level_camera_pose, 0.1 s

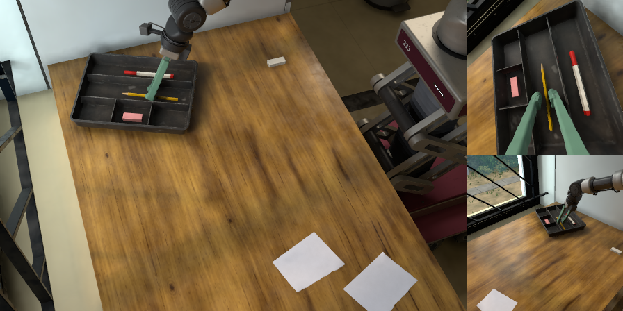R -171 1122 965, -37 91 -17, 6 20 98, 15. Camera 1150, 3 83 56, 100 -4 0
R457780491463591483506520598015

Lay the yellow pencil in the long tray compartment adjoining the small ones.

R457780491463591484506520598020
